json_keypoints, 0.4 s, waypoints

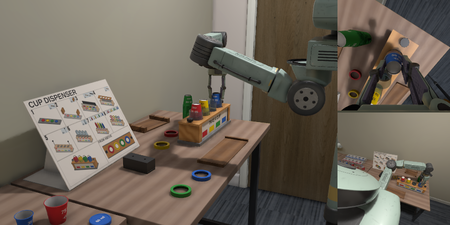R 641 -361 148, 0 1 -100, -89 -45 -1, 40. Base. Camera 125 1189 507, 42 -87 -26, -90 -44 -1
{"arm": {"points": [640.9, -362.0, 268.3, 668.1, -347.5, 148.5, 614.6, -374.5, 148.1]}, "base": [0.0, 0.0, 0.000]}

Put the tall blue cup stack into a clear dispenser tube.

{"arm": {"points": [640.9, -361.9, 267.3, 674.9, -344.1, 147.5, 607.8, -378.0, 147.1]}, "base": [0.1, 0.0, 0.000]}
